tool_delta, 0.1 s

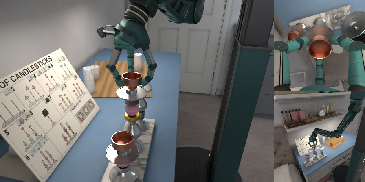R -12 256 591, 0 100 0, 82 0 57, 58, tips 0 -37 152, 32 19 152, -32 18 152. Base. Camera 1285, 0 45 89, 100 -1 0

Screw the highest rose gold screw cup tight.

R501500500500500528494t500504499i495497499m505497499 B500500500
